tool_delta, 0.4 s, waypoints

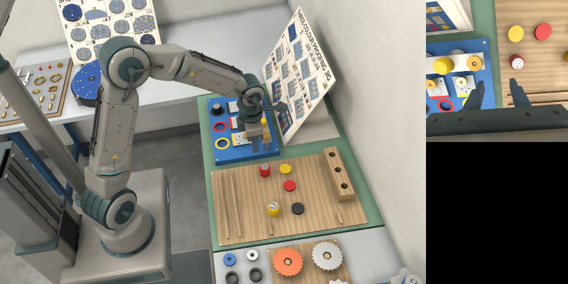R -4 934 787, 0 100 1, 10 1 -100, 45. Base. Camera 1037, -11 75 65, 99 14 0

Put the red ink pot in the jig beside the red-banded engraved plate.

R521551542499500500500 B500500500
